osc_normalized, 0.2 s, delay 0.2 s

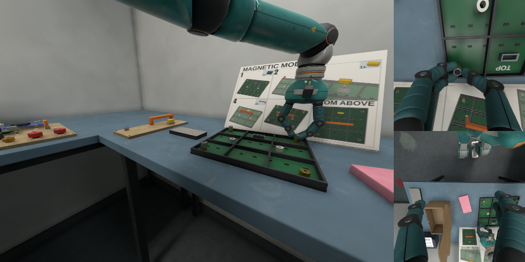R 290 -150 1085, 0 0 -100, 0 100 0, 126, tips 0 -75 146, 12 74 147, -12 74 147. L 641 3 832, 0 0 -100, 9 100 0, 5, tips 0 11 145, 12 -12 146, -12 -10 146. Base. Head 33 16. Camera 173 50 942, 81 52 -27, 54 -84 0

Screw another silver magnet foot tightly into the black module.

[0.000, 0.000, 0.000, 0.000, 0.000, 0.000, -1.00, 0.000, 0.000, 0.000, 0.000, 0.000, 0.000, 0.000, 0.000, 0.000, 0.006, -0.004, -0.006, 0.007, -0.011, -0.653, 1.00, 0.000, -0.020, -0.007, 0.000, 0.016, -0.006, 0.000, 0.011, -0.006, 0.000, 0.000, 0.000, 0.000, 0.000]
